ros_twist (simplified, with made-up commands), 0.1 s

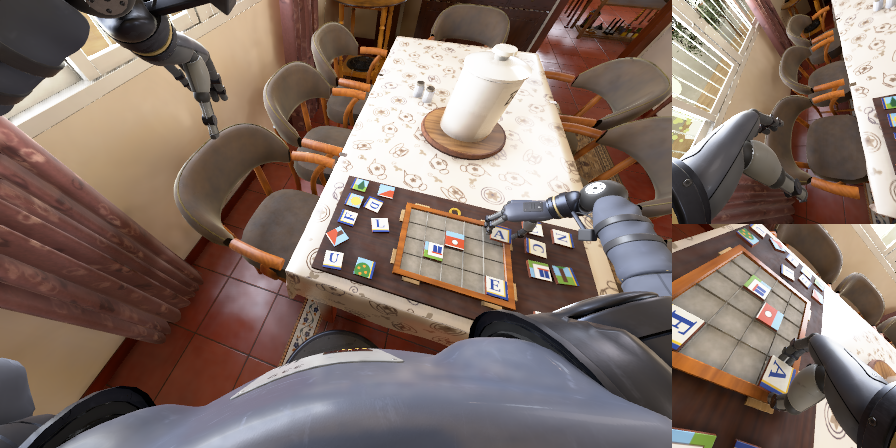R 369 -574 59, -4 -5 -100, 56 82 -6, 51, tips 15 12 124, 24 78 125, 6 78 125, -10 43 56, -22 41 51. L 539 130 420, 0 0 -100, -100 0 0, 96, tips 15 12 123, 21 -106 124, 4 -106 125, -13 -107 122, -28 -104 102. Base. Camera 119 -13 653, 53 -10 -84, -18 -98 0

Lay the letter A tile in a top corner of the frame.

right_twist: {linear: {x: 0.023, y: 0.008, z: -0.016}, angular: {x: -0.01, y: 0.08, z: 0.28}}
right_gripper: {position: 0.036}
right_thumb: {thumb_x: 0.000, thumb_y: 0.000, thumb_z: 0.000}
right_index: {index_x: 0.000, index_y: 0.000, index_z: 0.000}
right_middle: {middle_x: 0.000, middle_y: 0.000, middle_z: 0.000}
right_ring: {ring_x: 0.000, ring_y: 0.000, ring_z: 0.000}
right_little: {little_x: 0.000, little_y: 0.000, little_z: 0.000}
left_twist: {linear: {x: 0.000, y: 0.000, z: 0.000}, angular: {x: 0.00, y: 0.00, z: 0.00}}
left_gripper: {position: 0.096}
left_thumb: {thumb_x: 0.000, thumb_y: 0.000, thumb_z: 0.000}
left_index: {index_x: 0.000, index_y: 0.000, index_z: 0.000}
left_middle: {middle_x: 0.000, middle_y: 0.000, middle_z: 0.000}
left_ring: {ring_x: 0.000, ring_y: 0.000, ring_z: 0.000}
left_little: {little_x: 0.000, little_y: 0.000, little_z: 0.000}
cmd_vel: {linear: {x: 0.000, y: 0.000}, angular: {z: 0.00}}
